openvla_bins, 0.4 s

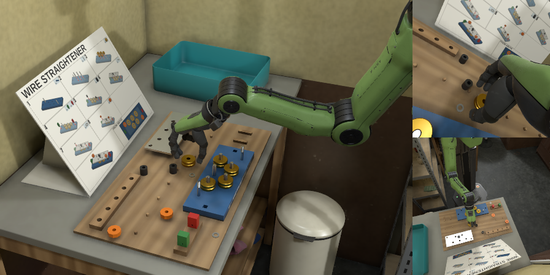R -44 46 1292, -2 83 55, -90 -26 36, 45, tips 15 17 124, 24 77 126, 6 77 126, -10 40 66. Base. Camera 808, 2 -83 -55

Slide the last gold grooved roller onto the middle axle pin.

127 126 149 128 137 134 121 128 128 128 128 128 128 128 128 128 128 128 128 128 128 128
